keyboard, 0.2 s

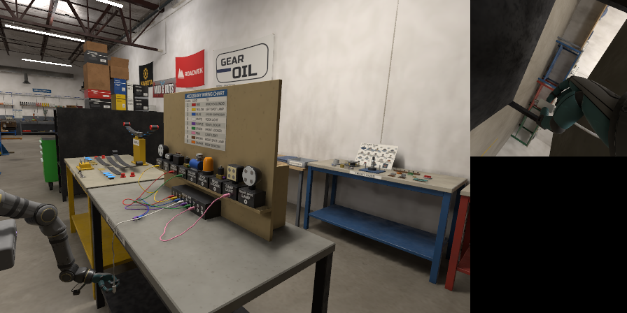R -532 805 1052, 81 40 -42, 45 1 89, 6, tips 15 25 90, 15 50 92, 5 37 56. Base. Camera 1383, 1 15 99, 100 -4 0

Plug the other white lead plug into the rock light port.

> z4 thumb 0 -2 0 index -1 5 0
